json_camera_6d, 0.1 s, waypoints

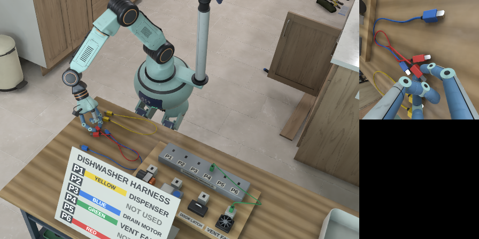R -363 36 1737, 36 87 33, -62 -5 78, 19, tips 0 28 101, 15 2 144, -9 -1 141. Base. Camera 1333, 9 -68 -72
{"arm": {"position": [-0.363, 0.036, 1.737], "rotation": [-0.699, 0.486, -0.524, -0.620, -0.047, 0.783], "gripper": 0.019, "thumb": [0.000, 0.028, 0.101], "index": [0.015, 0.002, 0.144], "middle": [-0.009, -0.001, 0.141]}, "base": [0.000, 0.000, 0.000]}

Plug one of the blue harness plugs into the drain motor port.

{"arm": {"position": [-0.363, 0.025, 1.713], "rotation": [-0.708, 0.475, -0.522, -0.614, -0.050, 0.788], "gripper": 0.005, "thumb": [0.000, 0.028, 0.102], "index": [-0.003, 0.001, 0.136], "middle": [0.009, -0.002, 0.130]}, "base": [0.000, 0.001, 0.000]}
